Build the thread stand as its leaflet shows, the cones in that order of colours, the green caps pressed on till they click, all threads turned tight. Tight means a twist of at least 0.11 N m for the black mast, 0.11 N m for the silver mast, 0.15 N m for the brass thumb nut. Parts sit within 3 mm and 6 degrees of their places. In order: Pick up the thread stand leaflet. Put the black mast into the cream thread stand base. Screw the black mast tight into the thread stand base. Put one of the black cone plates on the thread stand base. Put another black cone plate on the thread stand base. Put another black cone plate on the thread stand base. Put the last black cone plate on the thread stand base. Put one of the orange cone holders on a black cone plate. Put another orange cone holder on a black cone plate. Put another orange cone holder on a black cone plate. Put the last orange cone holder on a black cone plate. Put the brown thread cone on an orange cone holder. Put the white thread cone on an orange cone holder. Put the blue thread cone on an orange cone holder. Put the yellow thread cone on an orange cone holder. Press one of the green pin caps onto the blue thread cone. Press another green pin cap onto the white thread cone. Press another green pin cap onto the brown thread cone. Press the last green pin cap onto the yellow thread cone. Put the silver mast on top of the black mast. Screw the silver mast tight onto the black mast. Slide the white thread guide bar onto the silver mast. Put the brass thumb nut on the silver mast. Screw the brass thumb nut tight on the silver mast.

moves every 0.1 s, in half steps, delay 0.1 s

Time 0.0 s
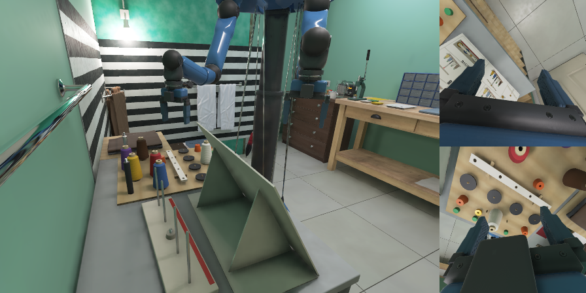C521 R456559469500600500409500541094e490515540 L565546416500600500591500458094e590511488

hold
R488486508497504502500
R466468518489508505500
R451452528482512509500
R448442537481514510500
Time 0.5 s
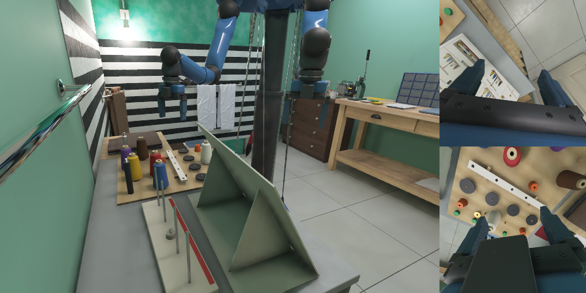C521 R451554472497600494411500545094e489516543 L565546416500600500591500458094e590511488

R449440543481516510500
R452440546482516512500 L501498502
R457440550483514514500
R463440553483514514500
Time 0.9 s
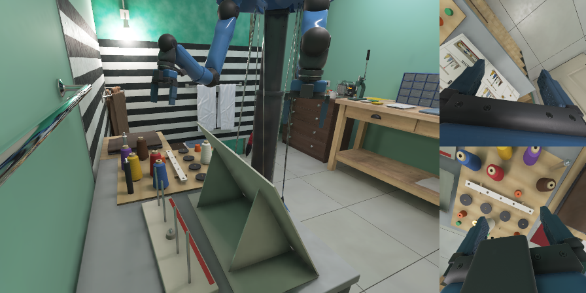C521 R440540482487597480417500556094e488520551 L565545416500600500591500458094e590511488

R469444551484514513500
R476450547486512512500
R486468533491508508500
R494488513
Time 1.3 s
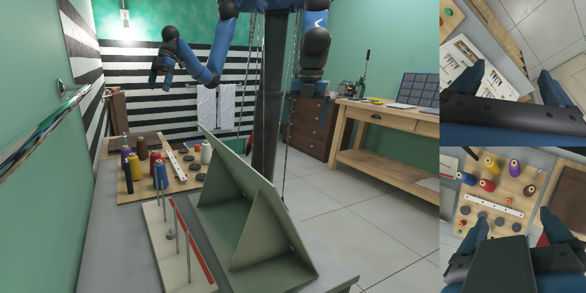C521 R434528492475592470422500563094e489523558 L565546416500600500591500458094e591511488

hold
R499500498
hold
hold
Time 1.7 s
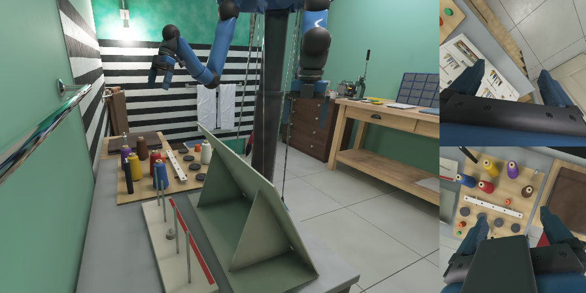C521 R433528493475592470423499564094e489523559 L565546416500600500591500458094e591511488

L487496506496488501460
L473494510491476501460
L463492513493470500460
L458492516496468501500
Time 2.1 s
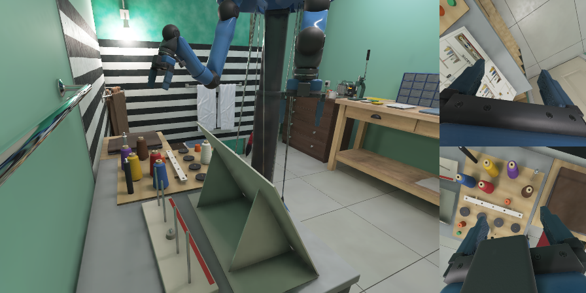C521 R433528493475592470423499564094e489523559 L561545418500600496595499470094e590512490

L456492517499466503500
L456492517501464504465
L453490516502466506500
L454492518504466509500
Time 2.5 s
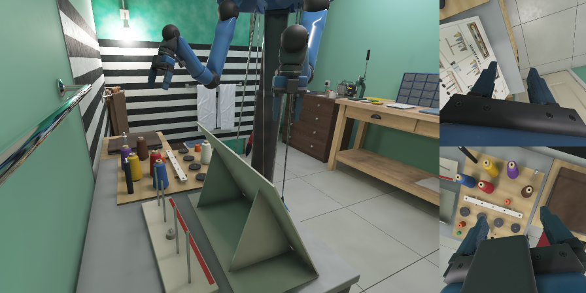C521 R433528493475592470423499564094e489523559 L551543421499600495600501497054e585512492

L456492520505466511500
L454492521506468513500
L451490520509470513500
L453490519513470513500
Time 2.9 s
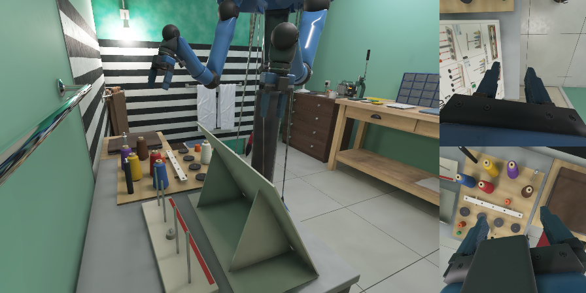C521 R433528493475592470423499564094e489523559 L541541426491600498597509522045e582511492

L454490518515470512500
L454490521518472512500
L455492523520474513500
L456490520522474512500
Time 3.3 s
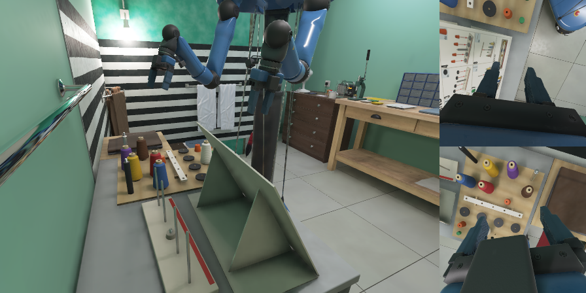C521 R433528493475592470423499564094e489523559 L530539430482598508588513545045e580509491

L458490520523476509500
L458492520524478508500
L460490519528480506500
L463490520529480505500
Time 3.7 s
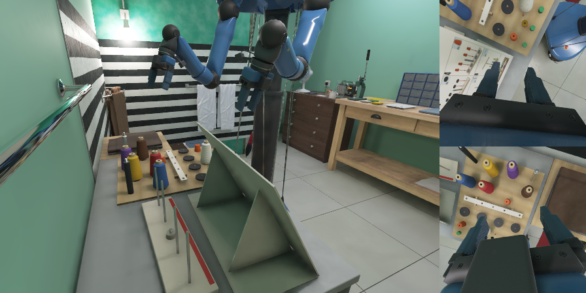C521 R433528493475592470423499564094e489523559 L520537435473594521578508562045e577506488

L464490519528480503500
L464492519530480502500
L464490519530480502500
L464488519530480502500
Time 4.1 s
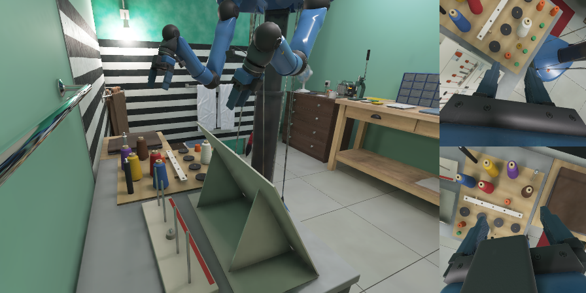C521 R433528493475592470423499564094e489523559 L512536439467586538567493574045e574501484

L464490519528480503500
L463490517527480501500
L463490517529480500500
L463488517528478503500
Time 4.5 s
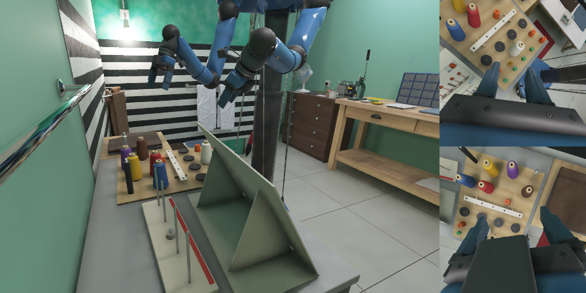C521 R433528493475592470423499564094e489523559 L504533443459576550555476580045e571496481

L465488516527478501500
L468490514524480501500
L476492511521486498500
L487496509518492495500
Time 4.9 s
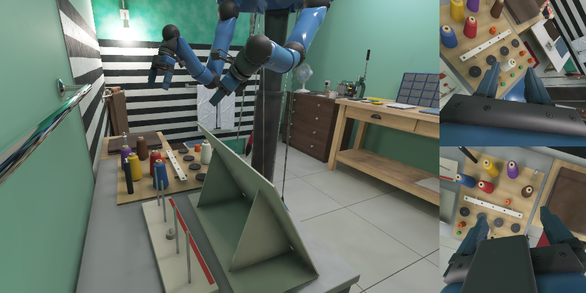C521 R433528493475592470423499564094e489523559 L496531446450565558542460581045e569493479

L492496506514494496500
L495496503509496496500
hold
hold
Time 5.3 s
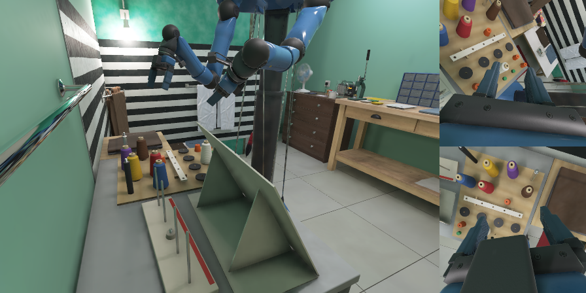C521 R433528493475592470423499564094e489523559 L495531447450561562537451579045e568490478

hold
B500501499
B502505497
L500500500 B504512493
B507518489
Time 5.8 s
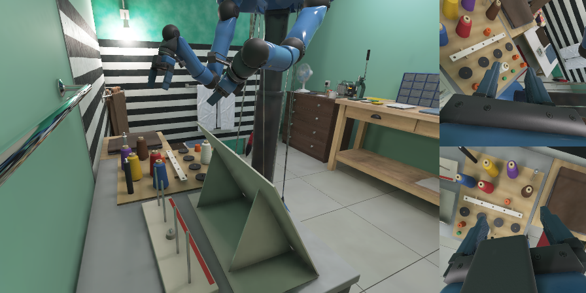C521 R433528493475592470423499564094e489523559 L494530447451561562538451579045e568490477

B509523485
B511529482
B513534478
B515539475
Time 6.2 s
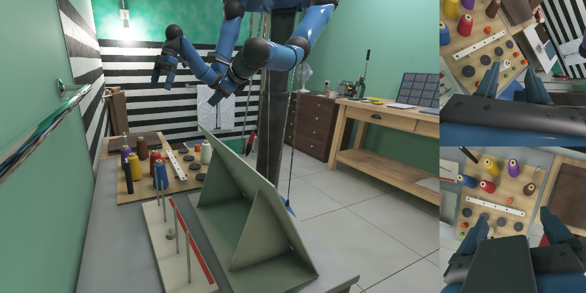C521 R437528492473592471426499567094e496523554 L496531443453561564541451577045e571490469

B516543472
B518548469
B521552467
B522555465
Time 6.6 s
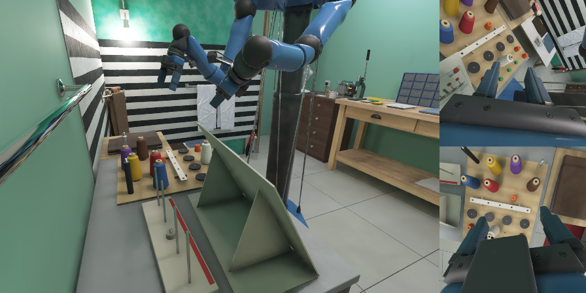C521 R444528489471592474432499574094e508523546 L498530435459561568548451573045e575490455

B523558463
B524561461
B525562460
B525564459
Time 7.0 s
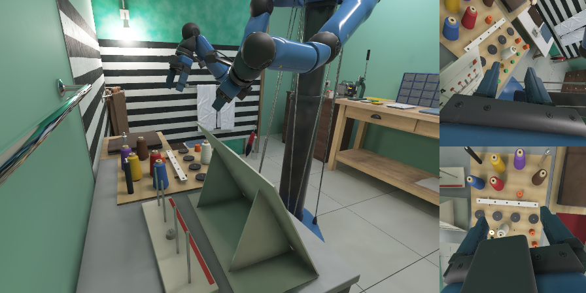C521 R453528482468592477441499581094e523523532 L501530423467561572556451567045e580490434

B526565458
B526565457
B527565457
B526565458
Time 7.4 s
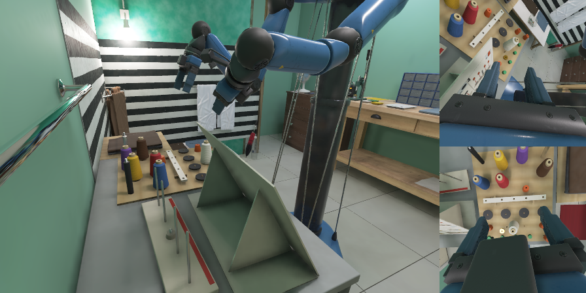C521 R463528475465592482452499588094e538523516 L502530410477561576564451559045e581490411

B525564459
B525563460
B524560462
B522557463
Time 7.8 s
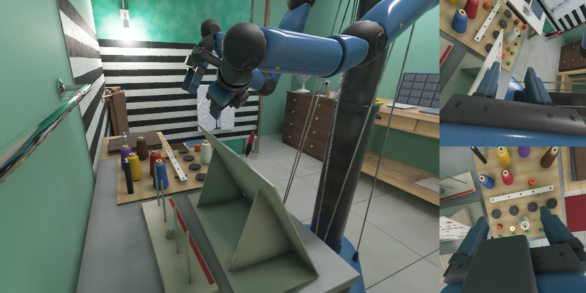C521 R471528466463592487464499593094e551523497 L501531396487561578571451550045e580490387

B521554465
B520551468
B518546470
B516542472
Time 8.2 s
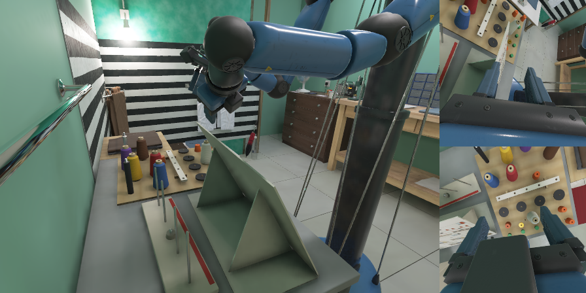C521 R476528458462592491474499597094e560523480 L499531385495561579576451542045e576490368

B514538476
B513533479
B511527483
B508521487
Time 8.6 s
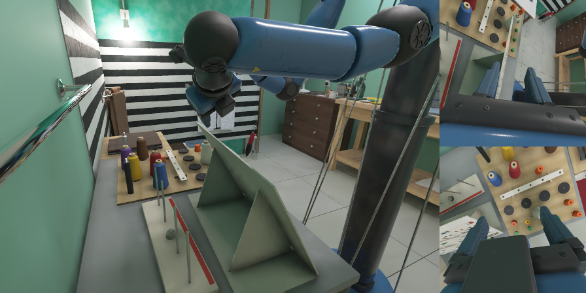C521 R480528452461592494482499598094e565523467 L497531378502561579579451536045e573490354

B505516490
B503510493
hold
hold
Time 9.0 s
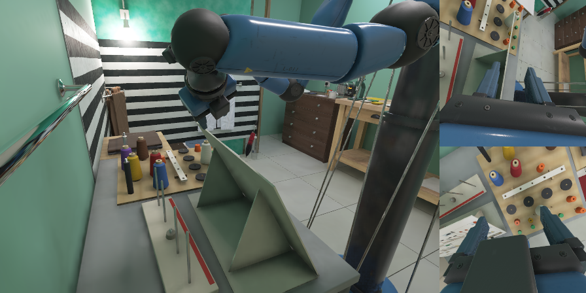C521 R481528450461592495485499599094e567523462 L496531374504561579581451533045e571490349

hold
hold
hold
hold
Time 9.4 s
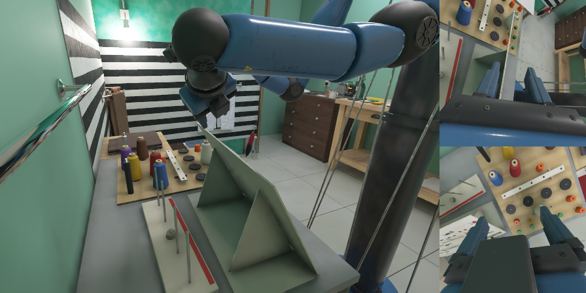C521 R481528451461592495485499599094e567523462 L496530375504561579581451533045e571490349

hold
hold
hold
hold
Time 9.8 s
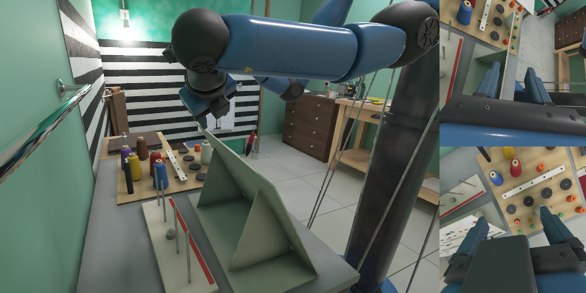C521 R481528450461592495485499599094e567523462 L496531375504561579581451533045e571490349

L502516500500498500500
L504530499
L504528499500498500500
L502520499
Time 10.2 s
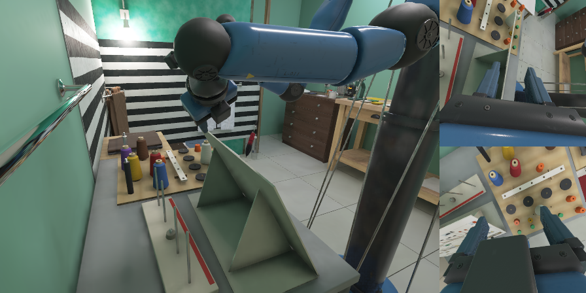C521 R481528450461592495485499599094e567523462 L496534375504561579580451534045e571491349

hold
L502502500
hold
hold
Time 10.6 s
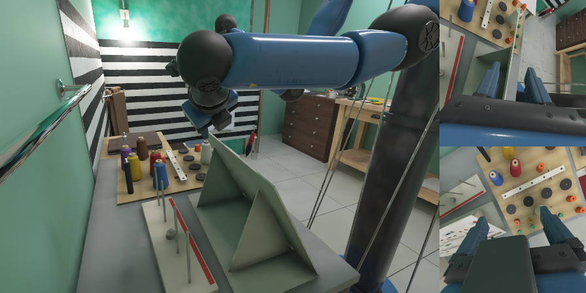C521 R481528450461592495485499599094e567523462 L497537375503561579580451534045e572491349

L506520508500502500500
L512538516500504500500
L517540515
L518536511
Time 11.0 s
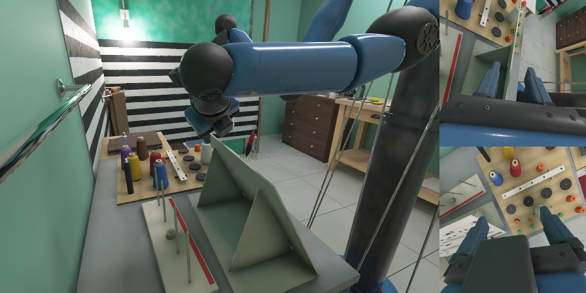C521 R481528450461592495485499599094e567523462 L498541377504561579581451533045e572492349

L519534507
L519532507
L512520503
L504506501
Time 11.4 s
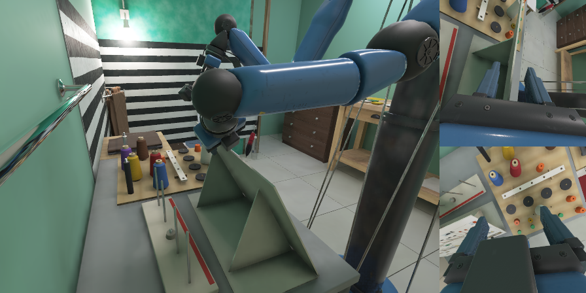C521 R481528450461592495485499599094e567523462 L502549379505561579581451533045e575497351

hold
hold
L500498500500500500460
L500498500500500500460
L500500500500500500460
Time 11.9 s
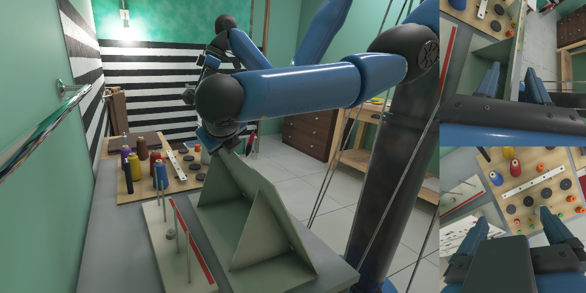C521 R481528450461592495485499599094e567523462 L502550379504561579581451533045e576497351

L502500500
L502498500500500500466
hold
L500500500
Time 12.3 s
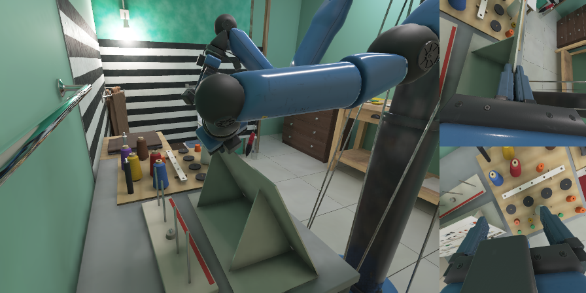C521 R481528450461592495485499599094e567523462 L503550379505561579581451533007e576497351

hold
hold
hold
L515486506
L530474512
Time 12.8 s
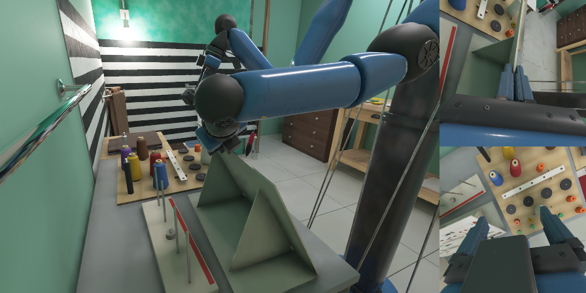C521 R481528450461592495485499599094e567523462 L502550379505561579581451533007e576497351

L537468516
L537468516
L537468516
L534468513
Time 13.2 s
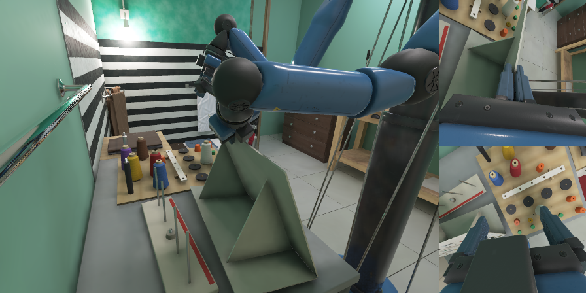C521 R481528450461592495485499599094e567523462 L510544381504562579581452534007e585507354

L529472499502496499500
L523478481502490499500
L520478462500482500500
L522476446500478500500
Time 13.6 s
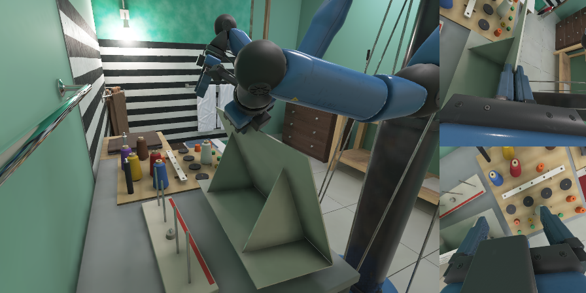C521 R481528450461592495485499599094e567523462 L516538381501561579579451537007e592513354

L524476440502476500500
L521476443502476499500
L516480455500480498500
L510486468500486500500
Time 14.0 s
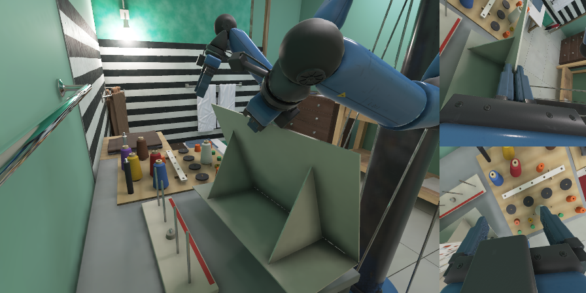C521 R481528450461592495485499599094e567523462 L521533369486561578571451551007e601517351

L506494485
L501498496
L500498500500500498500
hold
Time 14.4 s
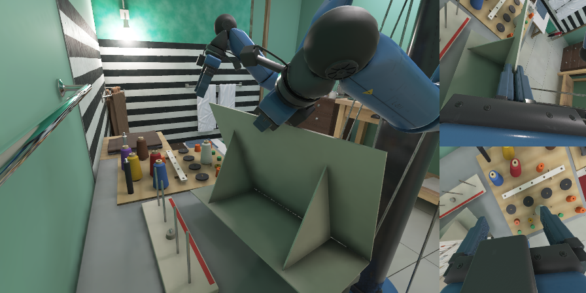C521 R481528450461592495485499599094e567523462 L522531364481561577568451555007e604518350

hold
hold
hold
B500499504
B499495515
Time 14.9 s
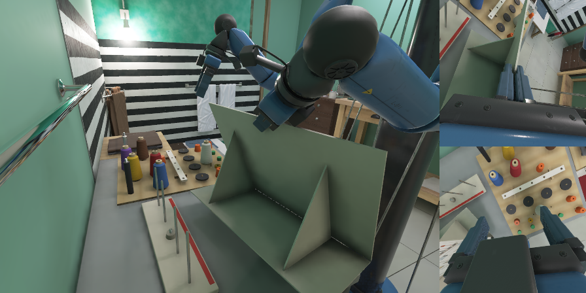C521 R481528450461592495485499599094e567523462 L522531364481561577567451555007e603518350

B497489530
B496483544
B496479556
B496477564
